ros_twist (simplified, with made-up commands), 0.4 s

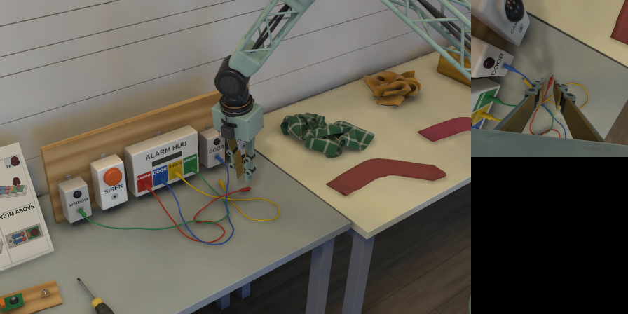R 356 -753 77, -14 -4 -99, -32 95 0, 23. Camera 1257 413 1127, -50 -66 -56, -80 59 1

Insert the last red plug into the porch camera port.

twist: {linear: {x: 0.019, y: 0.004, z: -0.002}, angular: {x: -0.01, y: -0.02, z: -0.10}}
gripper: {position: 0.023}
